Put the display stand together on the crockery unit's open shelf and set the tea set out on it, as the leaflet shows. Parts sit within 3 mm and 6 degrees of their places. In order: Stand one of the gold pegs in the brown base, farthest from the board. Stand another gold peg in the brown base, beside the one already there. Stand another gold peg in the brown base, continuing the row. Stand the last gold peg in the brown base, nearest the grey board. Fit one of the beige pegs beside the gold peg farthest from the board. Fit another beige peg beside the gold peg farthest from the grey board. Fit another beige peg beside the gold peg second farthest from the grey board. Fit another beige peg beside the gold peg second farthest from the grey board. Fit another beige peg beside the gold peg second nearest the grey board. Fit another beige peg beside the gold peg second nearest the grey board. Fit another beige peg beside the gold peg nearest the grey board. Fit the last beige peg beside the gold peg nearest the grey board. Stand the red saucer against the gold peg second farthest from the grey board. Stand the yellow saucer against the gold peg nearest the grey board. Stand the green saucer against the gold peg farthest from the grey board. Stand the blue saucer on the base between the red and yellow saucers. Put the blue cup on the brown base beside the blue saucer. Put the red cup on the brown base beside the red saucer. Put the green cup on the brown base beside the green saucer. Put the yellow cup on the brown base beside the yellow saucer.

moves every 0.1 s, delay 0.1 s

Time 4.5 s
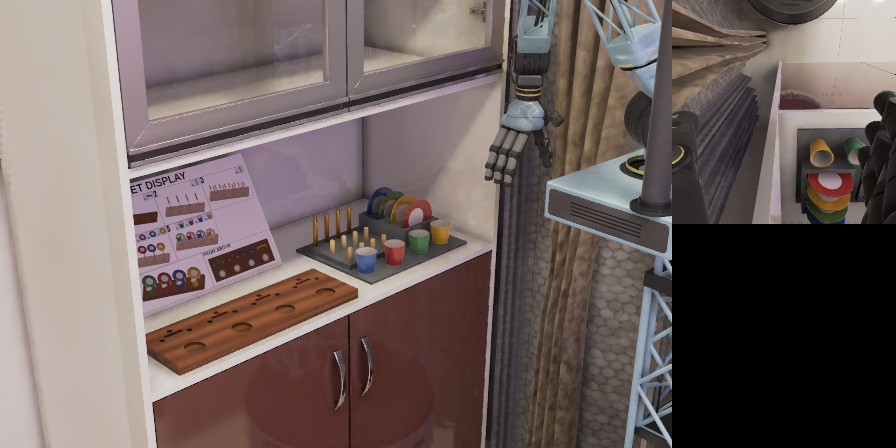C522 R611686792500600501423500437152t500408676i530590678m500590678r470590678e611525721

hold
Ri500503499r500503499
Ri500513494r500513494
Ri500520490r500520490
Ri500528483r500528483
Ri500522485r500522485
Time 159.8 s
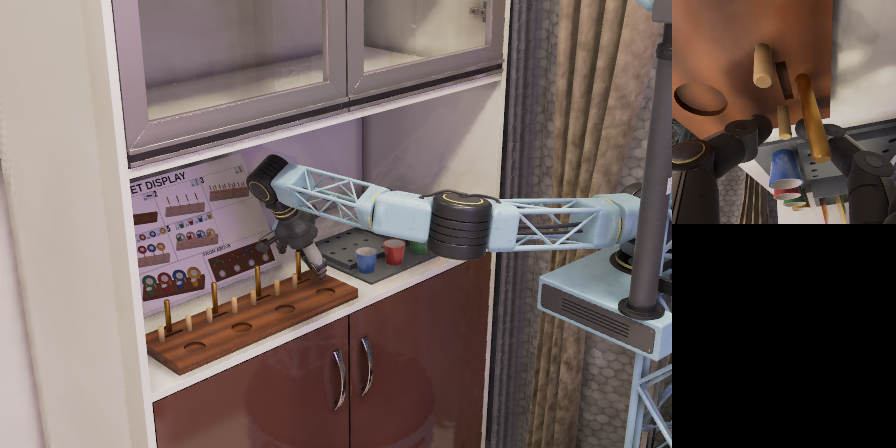C522 R481730746533590529452489587020t500477675i530621660m500521678r470623659e555671661

R495485497i500503497r500502498
R493482501
R492482505500501499500
R493494505499501499500i500501499e494501514
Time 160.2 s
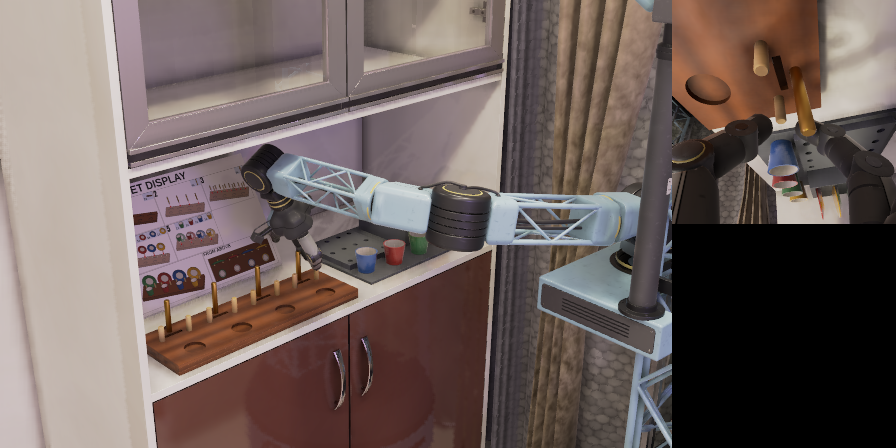C522 R478723746533590529453489587020t500477675i530624657m500521678r470624657e554667665

R496507501
R503505496
R510495495501499501500
R509493496
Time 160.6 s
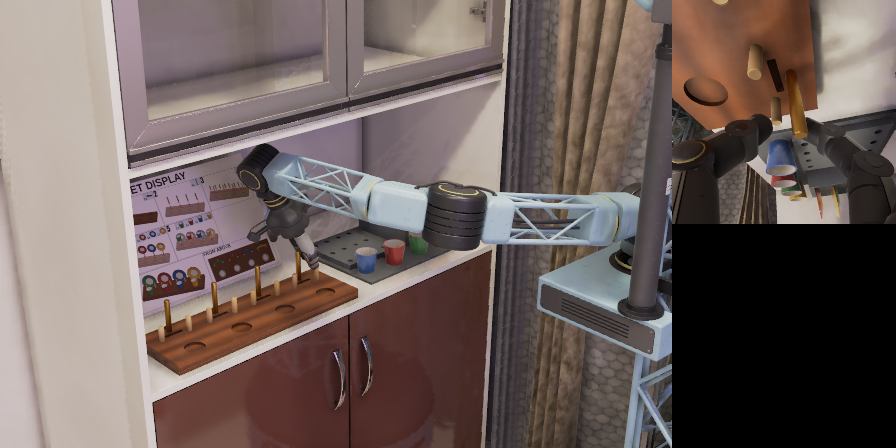C522 R479723746533590529453489587020t500477675i530624657m500521678r470625657e554668664

R504497498
hold
hold
hold
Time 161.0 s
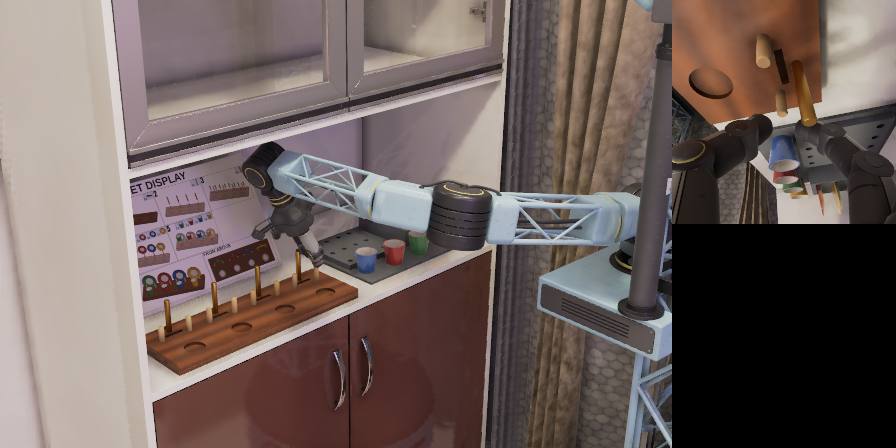C522 R480723745533590529452489587020t500477675i530624657m500521678r470625657e555667663

hold
Rt500497502i500499502m500503502r500499502
Rt500481506i500491507m500519505r500491507
Rt500460507i500479515m500543506r500478515
Rt500442501i500474517m500548503r500478514
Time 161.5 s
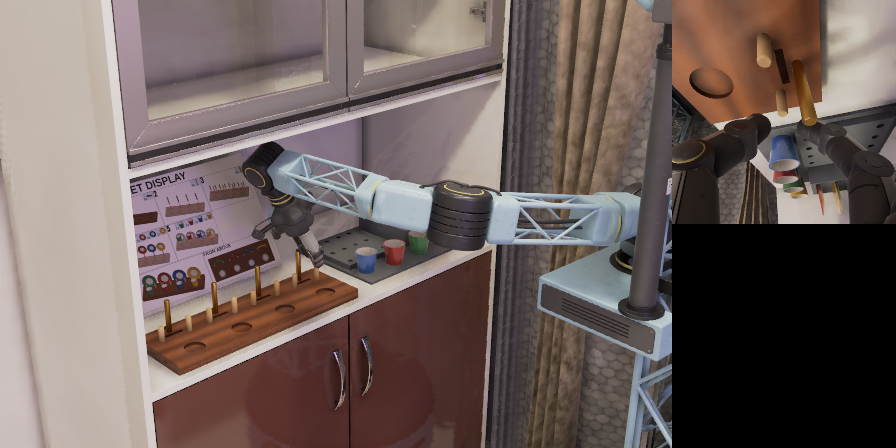C522 R480723745533590529452489587039t500468679i530620661m500531681r470617664e555668663

Rt500446495i500475515m500545497r500479511
Rt500463493m500529494r500489504
Rt500482495i500491504m500520495
Rt500492497m500511497
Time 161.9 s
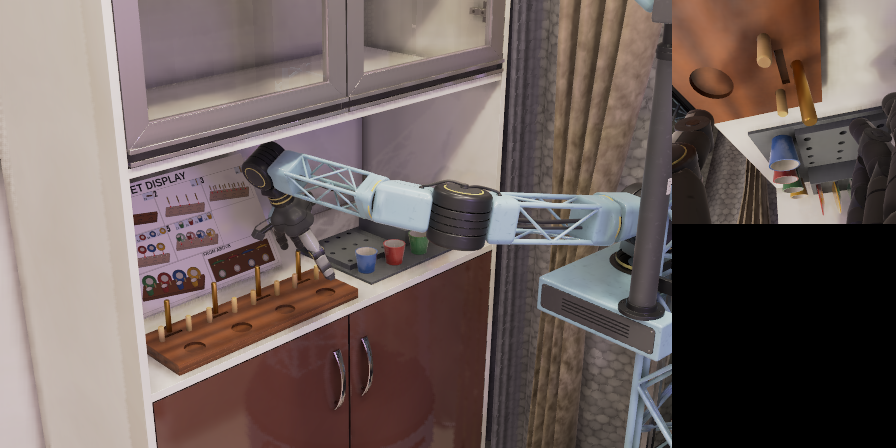C522 R480723745533590529452489587147t500412678i530593678m500582680r470590680e555668663

Rr500501498
Rt500498499e499507499
Re497516499
Re497520499
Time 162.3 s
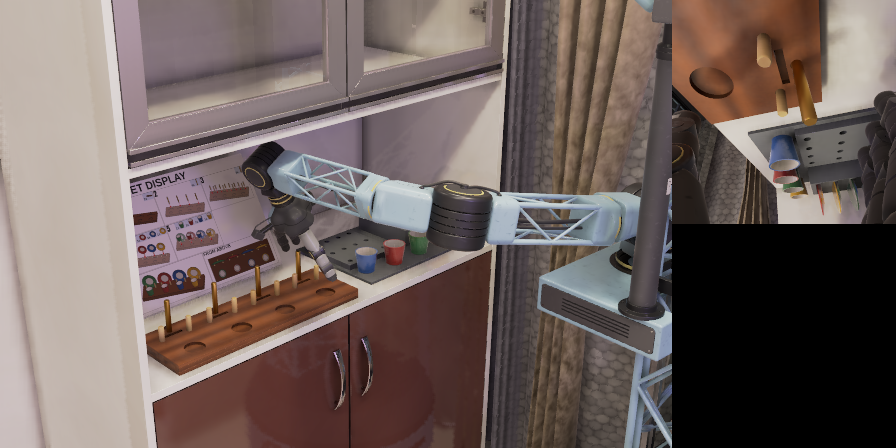C522 R480722745533590529452489587152t500408676i530590678m500591678r470590678e554671662

Re496523500
Re496524501
R500500501e498522501
Re497518503
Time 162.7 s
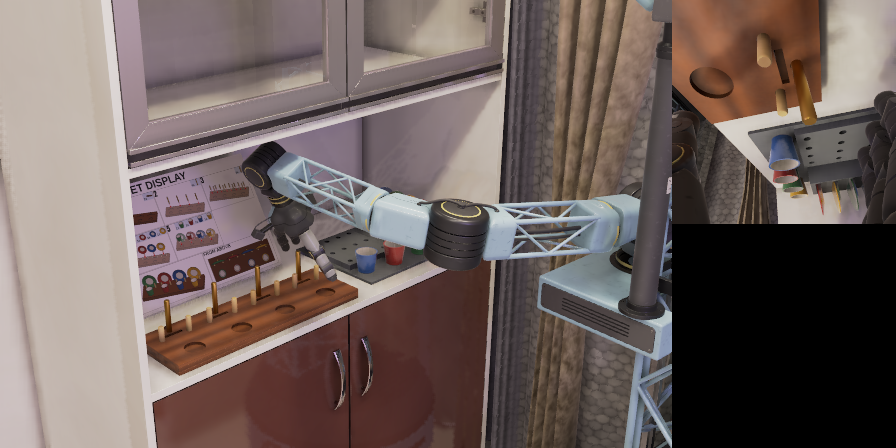C522 R480723745532590530452489587152t500407676i530590678m500591678r470590678e553680662

hold
hold
hold
R503499502t500502500i500498500m500497500r500497500
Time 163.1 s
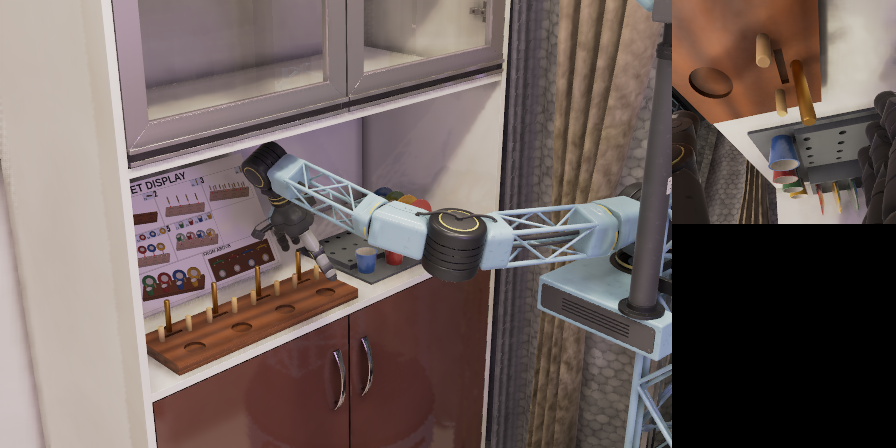C522 R480723745533590529452489587152t500407676i530590678m500591678r470590678e552682663

R506499505t500506500i500494500m500494500r500494500e502493497
R509498508501499500500t500509500i500491500m500491500r500491500e503487495
R511497510t500510500i500490500m500490500r500490500
R513496512502498500500t500510500i500490500m500490500r500490500
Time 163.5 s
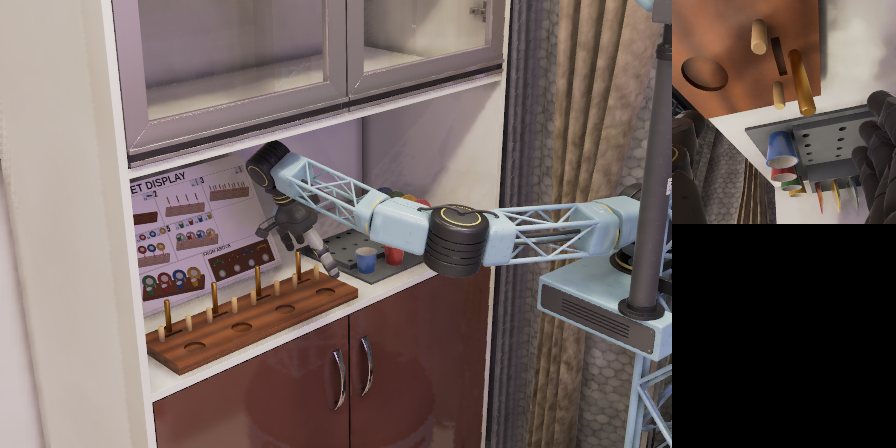C522 R483722748532590530452488587141t500416676i530581679m500581679r470580678e554679661

R515496514502497500500t500509499i500490499m500490499r500489499
R518495516503496500500t500507499i500490499m500490499r500489499
R521494518504496499500t500506500i500490500m500490500r500489500e505506488
R522494519504495499500t500506500i500490500m500490500r500490500e505509488
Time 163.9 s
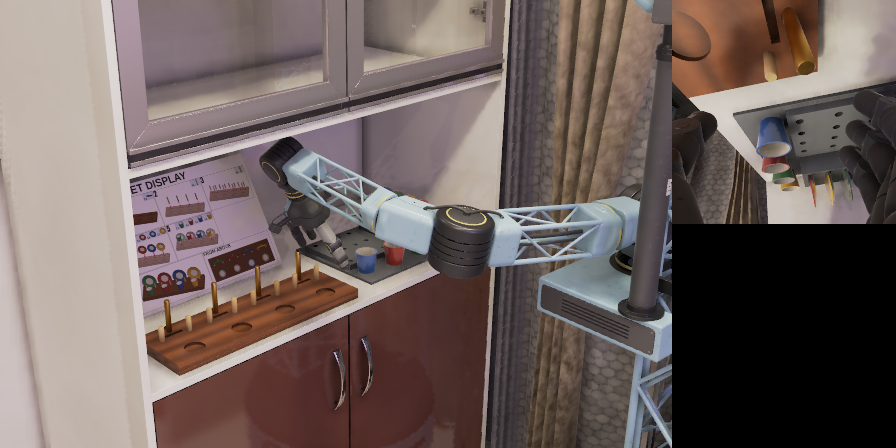C522 R490720755531588535447485584119t500425676i530568678m500568678r470567678e556679657

R522495519504495499500t500508500i500489500m500489500r500489501
R522494520504495500500t500509500i500488500m500489500r500489500
R522493520504495500500t500509500i500488500m500489500r500488500
R522494519504495499500t500509500i500488500m500489500r500488500e505504491
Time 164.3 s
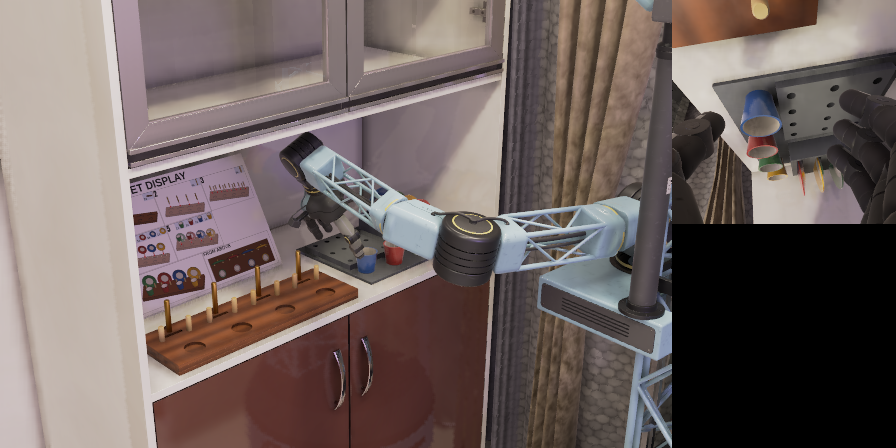C522 R499718763528587542441481579098t500434676i530555678m500555678r470553678e558680652

R522495519504496499500t500510500i500488500m500488500r500488500e505507491
R522495520504496499500t500510500i500488500m500488500r500488500e503506494
R523493520504496499500t500510500i500488500m500488500r500488500e504503493
R523495519504496499500t500510500i500488500m500488500r500488500e504503493
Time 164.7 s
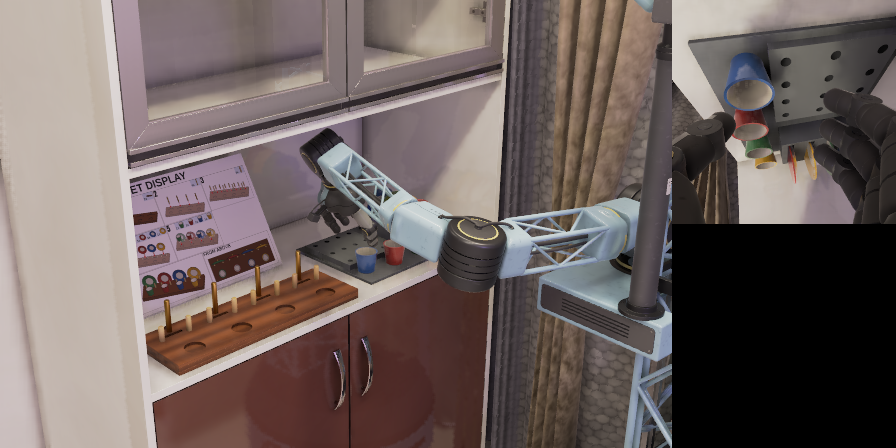C522 R509715772526584548436478574073t500444676i530540678m500541678r470539678e560682649

R522495519504496500500t500510500i500488500m500488500r500488500e504503493
R522495519504496500500t500511500i500488500m500488500r500488500e502504496
R522494520504496499500t500512500i500489500m500488500r500488500e503502495
R522494519504495499500t500512500i500495500m500494500r500495500e503502495
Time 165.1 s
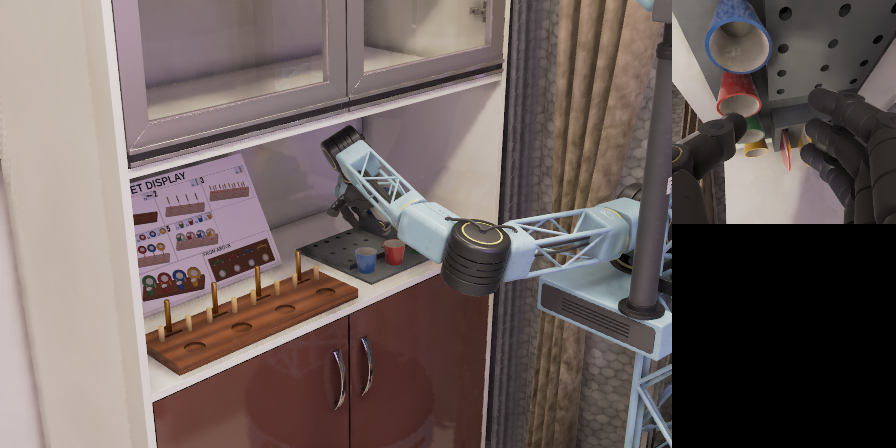C522 R518713780523581553432474568047t500456676i530526678m500527678r470525678e561682647

R523495519504495499500t500512500i500495500m500494500r500495500e503503495
R523496519504495499500t500512500i500496500m500496500e503502495
R522497520504495499500t500513500r500498500e502502497
R522497521505495500500t500503499r500498500e502502497
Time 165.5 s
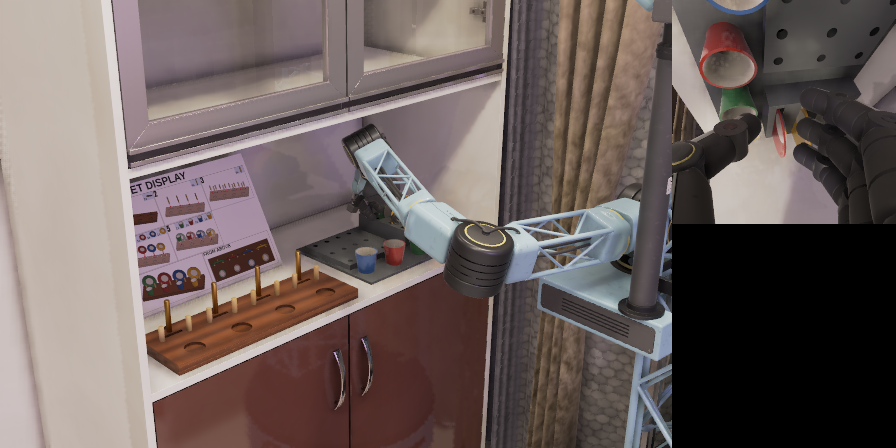C522 R528712788519578559426472562028t500470676i530521678m500521678r470521678e562682645

R522498521505495500500t500509497i500495498m500495498r500495498e501504498
R522499520505495499500t500503500i500499500m500500499r500500499e501503498
R520501520504496499500t500502500m500499500r500500499e500503499
R517502518504496499500t500507498i500497499m500497499r500498499e499501502
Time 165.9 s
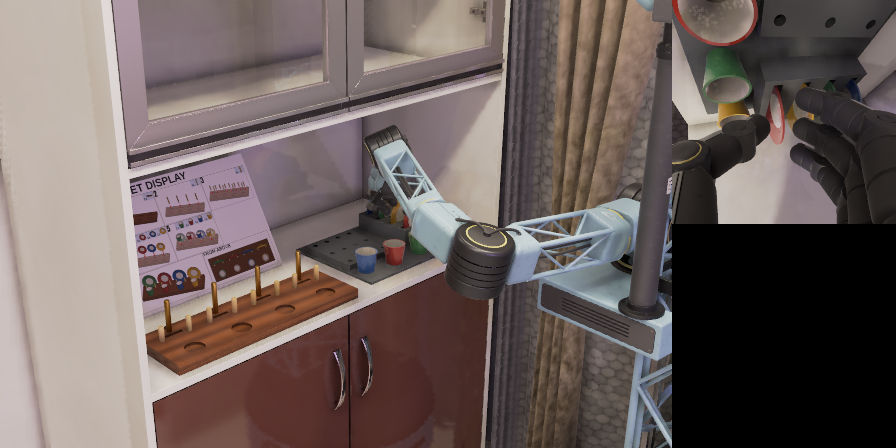C522 R537711798515574566422468554021t500475676i530519678m500519678r470519677e562683645

R514502517503497500500t500501500i500501500m500501501r500502501e498501503
R511503514503497500500t500501500i500501500m500501500r500502501e498501504
R509505512t500505499i500498500m500498500r500499500e498504502
R506505508501499500500t500498501i500501501m500501501r500501501e498501503
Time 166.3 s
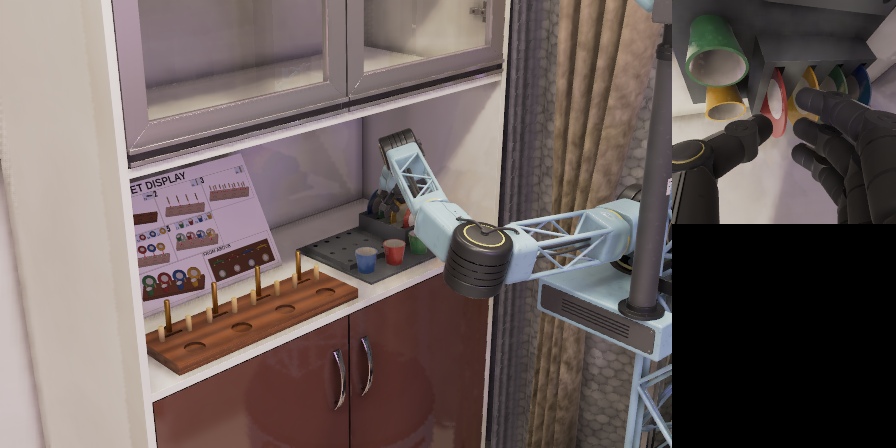C522 R541713803513572568420467550018t500478675i530519677m500519678r470520677e562683646

R504504506501499500500t500503500i500499500m500499500r500498500
R501502503t500498501i500503500m500503500r500502500
Ri500502500m500502500r500501500
hold
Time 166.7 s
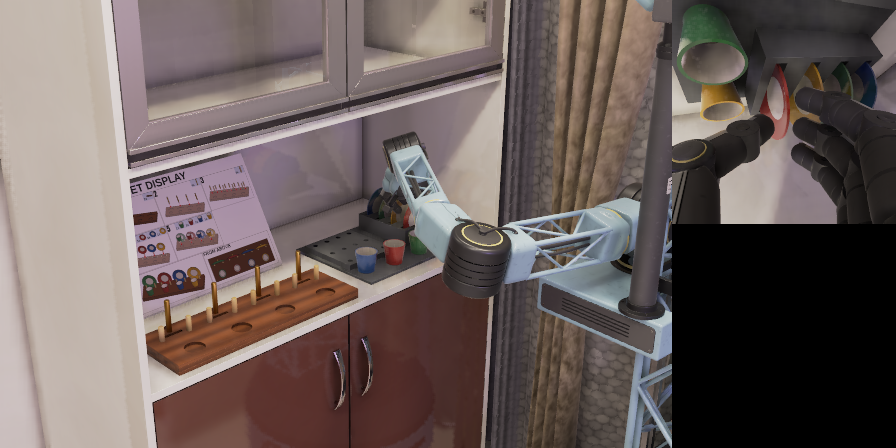C522 R542714805512571569419466549018t500478675i530520678m500520678r470520678e561683646

hold
R501505505
R501510510
R501513513
R502513511t500501500i500499500m500499500r500499500e494507510
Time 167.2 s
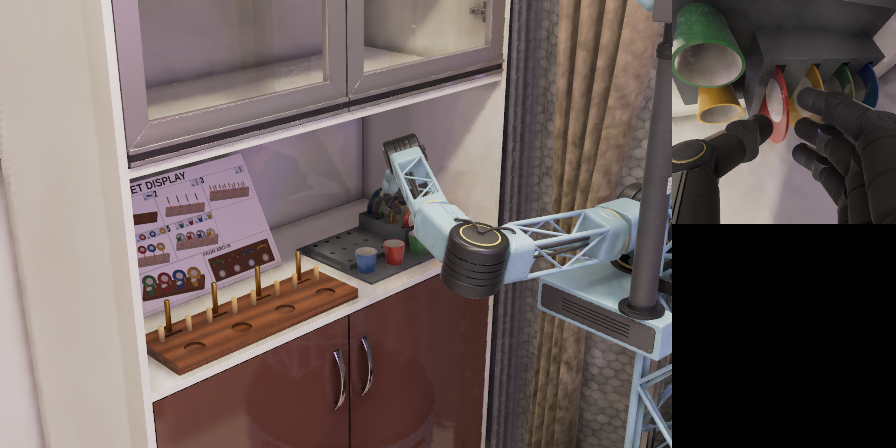C522 R542717808512571569419467549019t500478675i530520678m500520678r470520678e560684649

R502510509500500500500e495505509
R502507507t500507498i500497499m500496499r500496499e497502505
Rt500502500i500499500m500499500r500499500
R501501501t500505498i500498499m500497499r500498499
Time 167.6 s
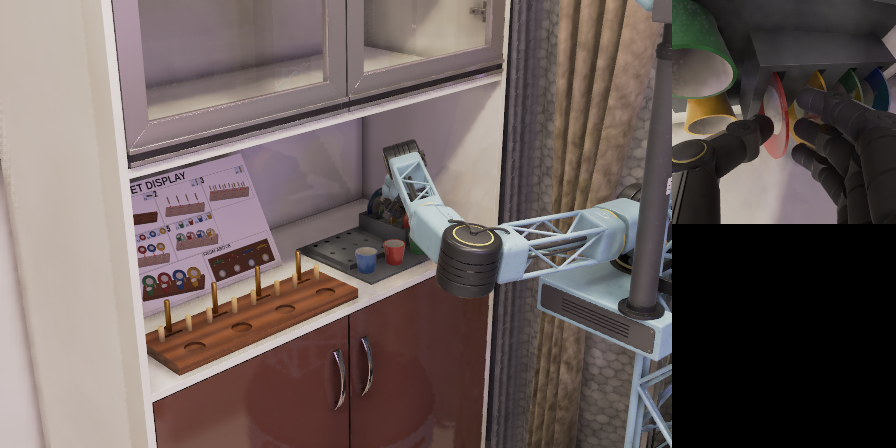C522 R543720811512571569419467549014t500480675i530519677m500518678r470518677e558685651

Rt500498501i500501501m500500501r500500501
Rt500502501i500497501m500497501r500497501
Rm500496501r500497501
Rt500503501i500495500m500495500r500495500
Rt500504501i500494500m500494500r500494500
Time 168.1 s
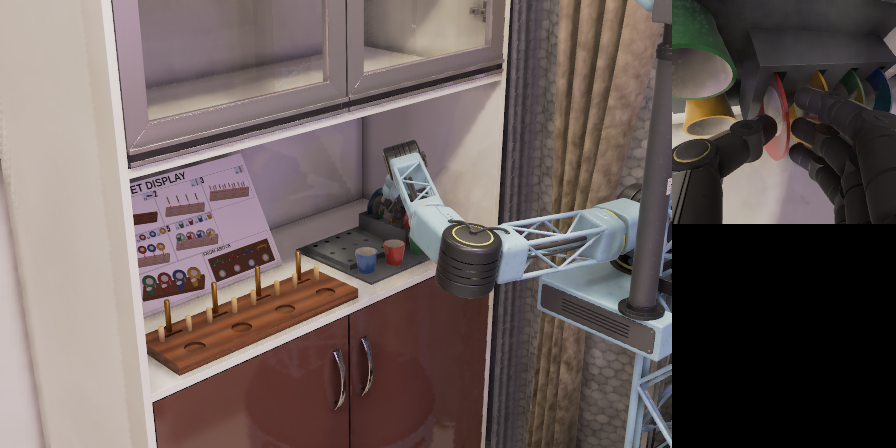C522 R543720811512571569419467549009t500482676i530516678m500515679r470516678e558685651

Rt500505500i500495500m500494500r500495500
Rt500505500i500495500m500494500r500495500
Rt500506500i500494500r500495500
Rt500506498i500497499m500496498r500497499
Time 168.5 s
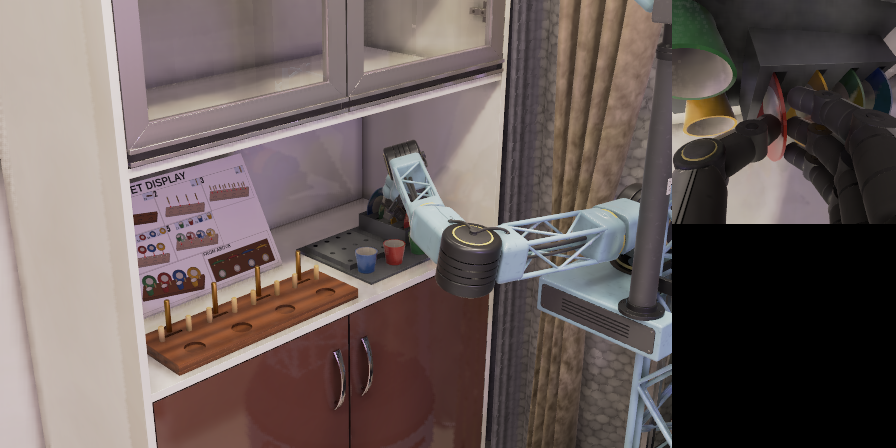C522 R543720811512571569419467549001t500486676i530510678m500510679r470510678e558685651

Rt500513494i500495497m500492496r500494497
Rt500520489i500492495m500487493r500491495
Rt500520489m500486494
Rt500520489i500490496m500485494r500490496
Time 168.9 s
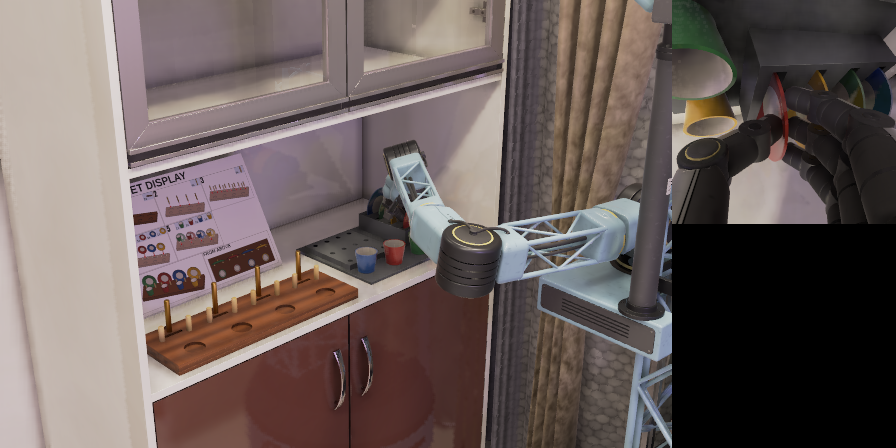C522 R543721811512571569419467549000t500489675i530507677m500510678r470507677e558685651

Rt500520490
hold
Ri500491497
R500496500
R500491500
R500486500
R500483500e499494503
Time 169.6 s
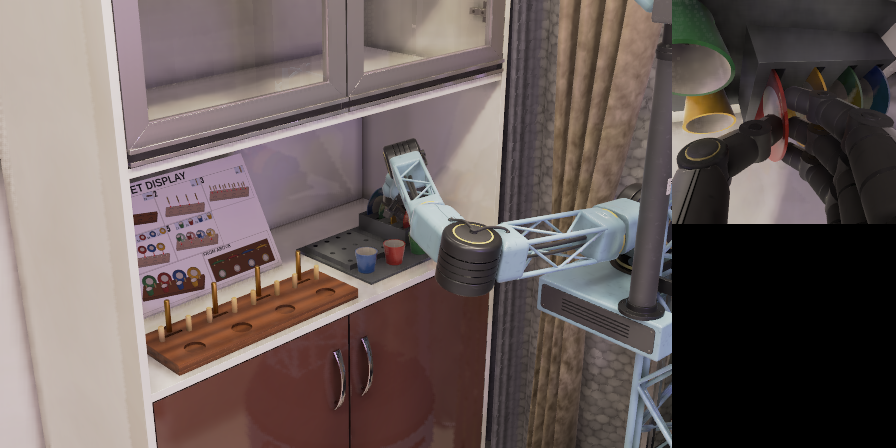C522 R543718811512571569419467549000t500489675i530507677m500510679r470507677e558683651

R501482501
R501482501
R500482500
R499481499m500484493r500491496
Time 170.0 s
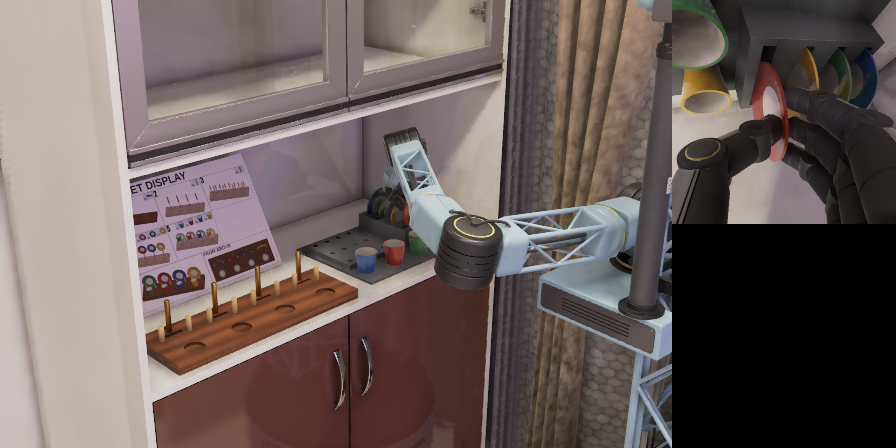C522 R543711811512571569419467549000t500489675i530507677m500510679r470507677e558679652

R493482494500499502500e503491497
R484486487499498506500e506491492
R476493480498498510500e509489488
R471501475497498512500e512487484
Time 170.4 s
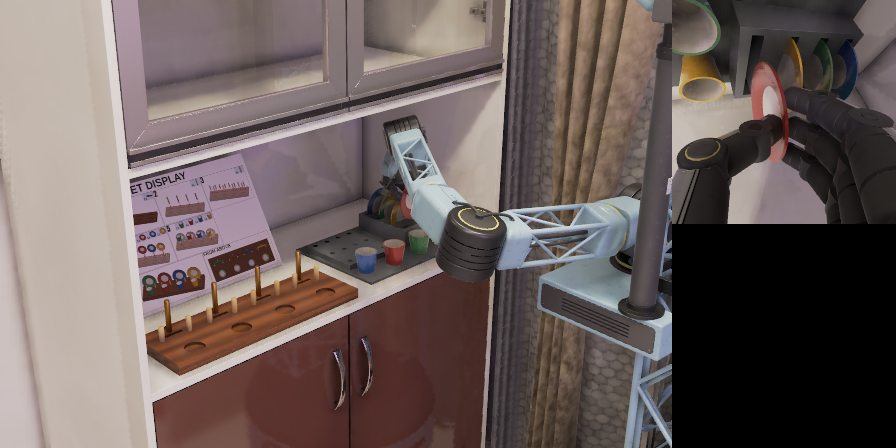C522 R538704808507573568421462548000t500489675i530507677m500510679r470507677e561675649

R470507473496497514500e514487482
R470509472495496515500e514487483
R473509472493496515500e514482485
R475508472492496516500e515476487
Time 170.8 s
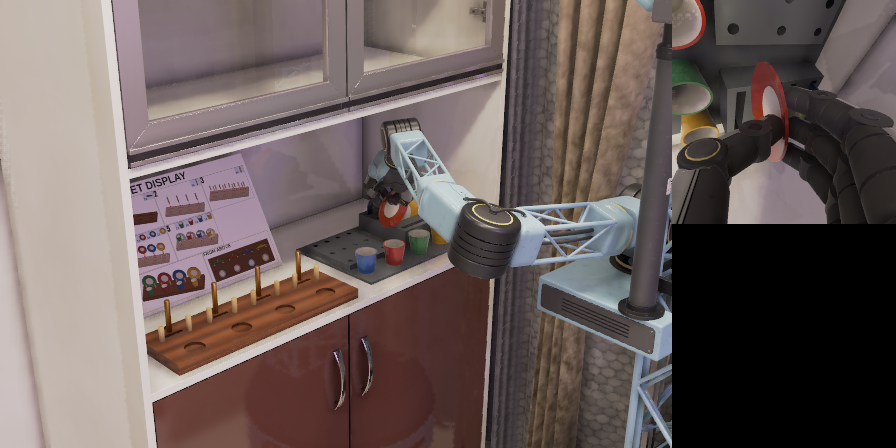C522 R525707796489577563427450547000t500489675i530507677m500510679r470507677e566669642

R479505473491497516500e515472490
R482502474489497516500e514470493
R485500476488497516500e513468496
R487499477488496515500e512467500
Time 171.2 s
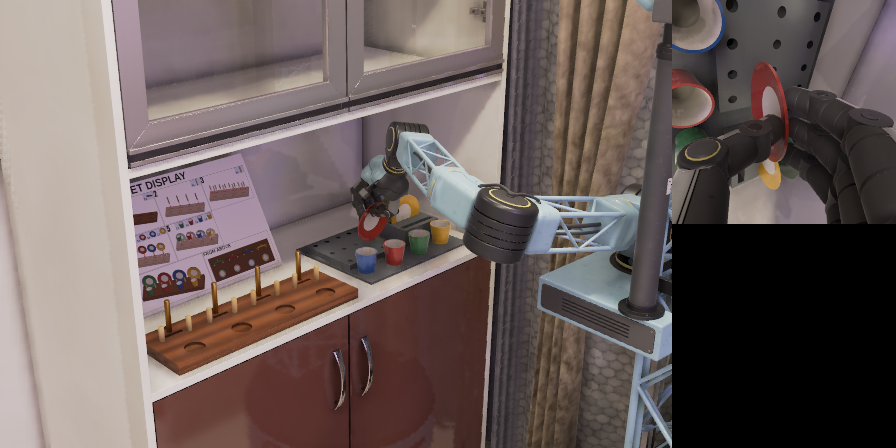C522 R515710785468580552438442552000t500489675i530507677m500510679r470507677e572658638

R487497477487496514500e511466502
R487496477487497514500e511466505
R486494476486497513500e511467506
R484494473485496512500e510469508
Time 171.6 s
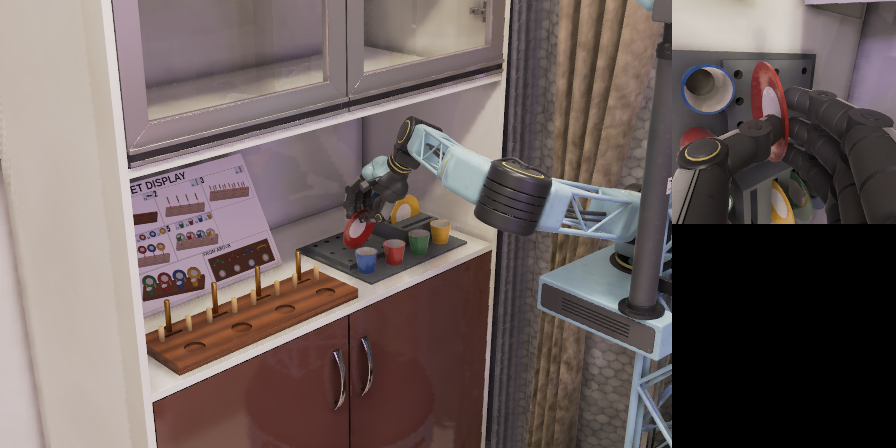C522 R509708774450579535448440560000t500489675i530507677m500510679r470507677e577644639

R480493471485496511500e509471510
R475493469484496510500e507473511
R470493466484496509500e506476511
R467494466485497507500e505481510
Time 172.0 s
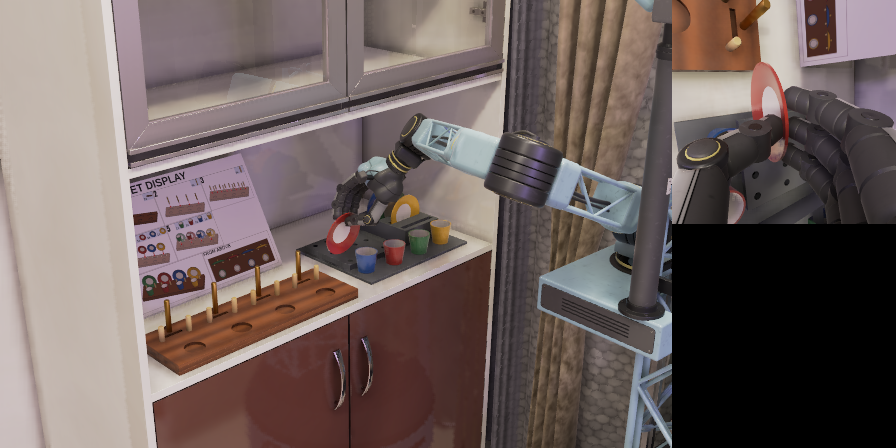C522 R499705761436576515453447570000t500489675i530507677m500510679r470507677e580633643

R466496465487497505500e503487507
R464496465489497504500e501492505
R462497465490497503500e500496503
R462498465491498502500i500492496m500483492r500492496e500499502
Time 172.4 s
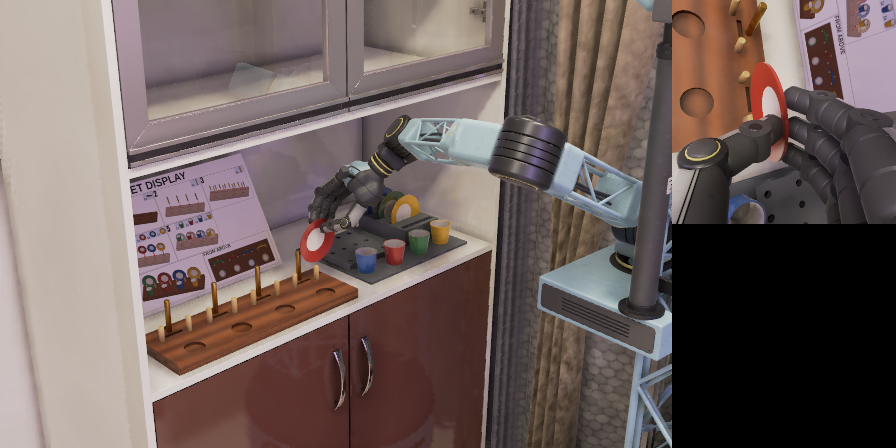C522 R484704746431572499454457577000t500489675i530507677m500510679r470507677e581630645

R460498464493499502500e500503499
R459498463495500501500e499506496
R458500462496500500500e498510493
R458501463498501500500e497513492
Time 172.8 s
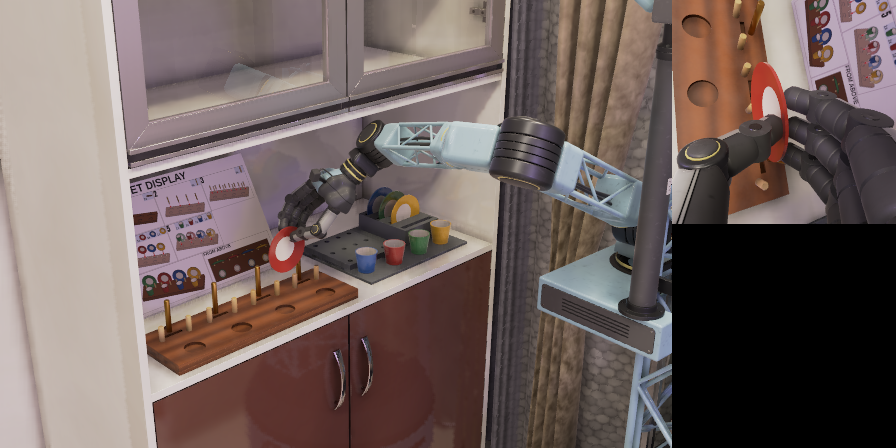C522 R467703730430571492453464581000t500489675i530507677m500510678r470507677e581632643

R458502463499502500500e497516491
R458503462501503499500e496518491
R459504465501503499500e495520492
R462504469502503499500e493521494
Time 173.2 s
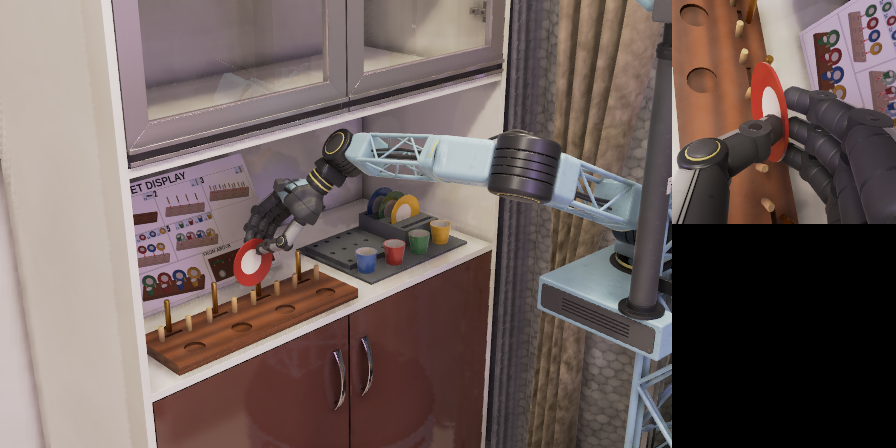C522 R449704714432573493455465582000t500489675i530507677m500510678r470507677e579639640

R469505477502502499500e493518497
R478506485502502500500e493515499
R487505494501501500500e495510500
R495502498
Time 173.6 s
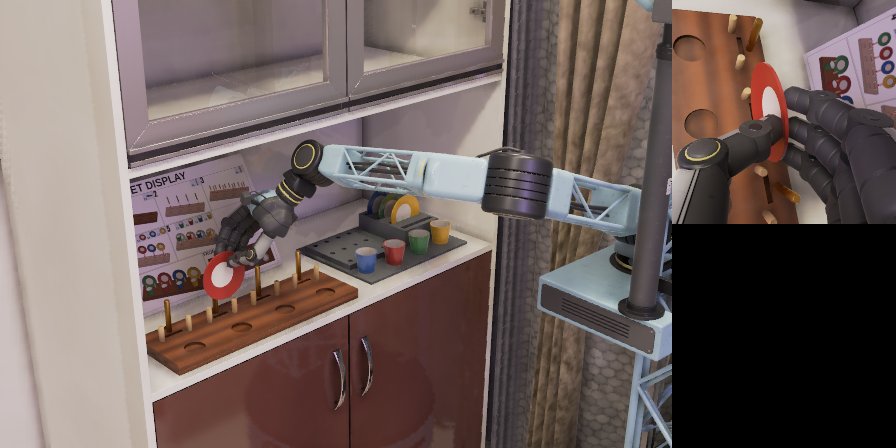C522 R437706706433574497457464583000t500489675i530507677m500510678r470507677e576646640

hold
Ri500493497r500493497
hold
R500501500500500501500
